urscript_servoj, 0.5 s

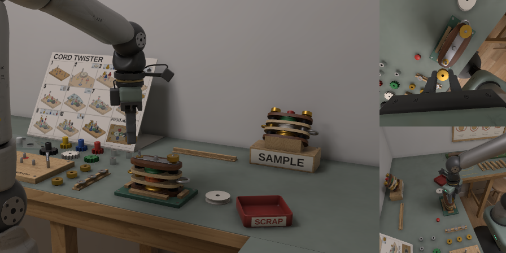R joints 4 -3 -5 118 0 65 -135, 397 -60 133, 0 0 -100, -81 -58 -1, 26. Torso joints 361. Camera -512 -651 435, 87 42 -25, 44 -90 1
servoj([0.0721, -0.0516, -0.0911, 2.0544, -0.0022, 1.1339, -2.3539])
rq_move(195)
set_torso([0.361])

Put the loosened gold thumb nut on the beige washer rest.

servoj([0.0298, -0.0829, 0.0452, 2.1071, 0.0114, 1.1132, -1.1853])
rq_move(255)
